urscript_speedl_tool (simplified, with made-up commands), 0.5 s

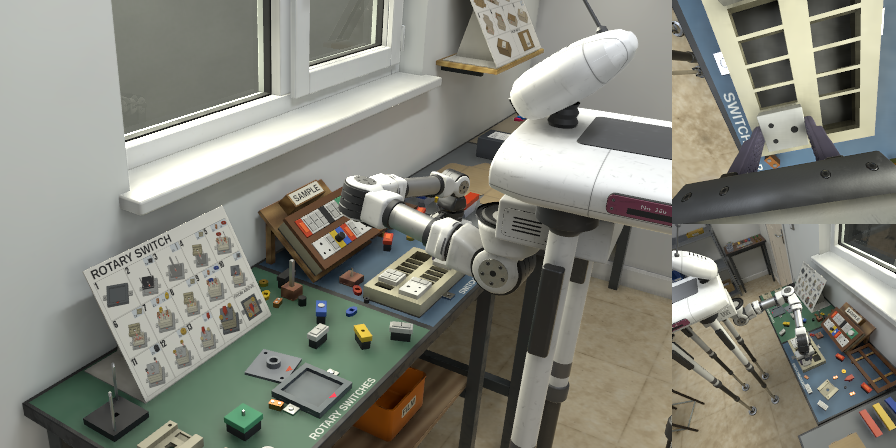R 327 917 1770, 0 100 0, -84 0 55, 54. Base. Camera 971, 1 42 91, 100 -3 0

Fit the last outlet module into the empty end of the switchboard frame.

speedl(in_tool([0.000, 0.002, 0.000, 0.00, 0.00, 0.00]), a=5)
rq_move(96)
set_base([0.000, 0.000, 0.000])
